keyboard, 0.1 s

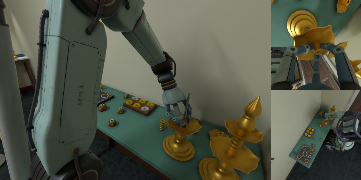R 192 339 396, 35 87 -35, 62 -49 -61, 19, tips 0 -15 144, 17 11 147, -13 10 147. Base. Camera 489, 0 44 90, 100 0 0

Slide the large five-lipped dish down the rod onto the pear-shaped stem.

> f1 x15
